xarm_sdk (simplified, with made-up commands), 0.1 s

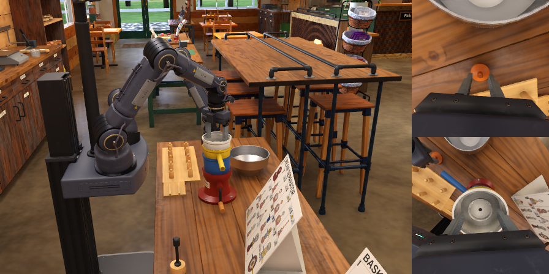R 468 -55 1012, 1 0 -100, 68 -73 0, 75. L 475 219 787, 0 0 -100, -40 -92 0, 36. Base. Camera 272 -1530 1602, 9 93 -37, 99 -11 -2
right.set_servo_cartesian([467.9, -54.5, 1011.7, 179.9, -0.4, 43.2])
right.set_gripper_position(582)
left.set_servo_cartesian([474.8, 219.0, 787.1, -179.9, 0.1, -23.3])
left.set_gripper_position(282)
base.move(0.0, 0.0, 0.0)

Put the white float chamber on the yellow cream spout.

right.set_servo_cartesian([468.6, -54.8, 1011.9, 179.9, -0.3, 43.2])
right.set_gripper_position(558)
left.set_servo_cartesian([475.7, 219.3, 772.3, -179.9, 0.0, -23.3])
left.set_gripper_position(58)
base.move(-0.1, -0.2, 0.0)
